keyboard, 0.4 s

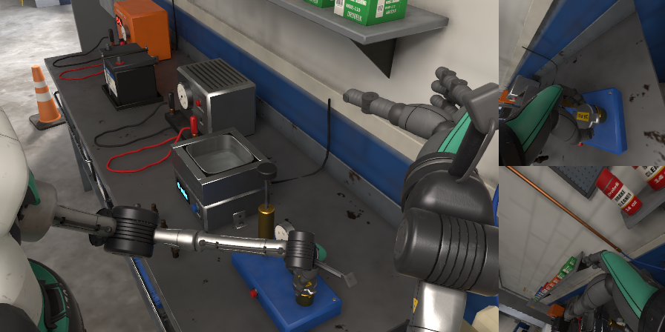R 161 216 460, -40 -6 92, 92 1 40, 96, tips 15 -12 123, 21 106 124, 4 106 125, -13 107 122, -28 104 102. L 119 807 719, -17 98 9, -49 0 -87, 47, tips 16 -15 125, 23 -77 126, 7 -77 126, -10 -43 56, -22 -42 51. Camera 1814, 0 57 82, 100 1 0

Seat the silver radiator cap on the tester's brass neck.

L> d4 f7 w9 x15
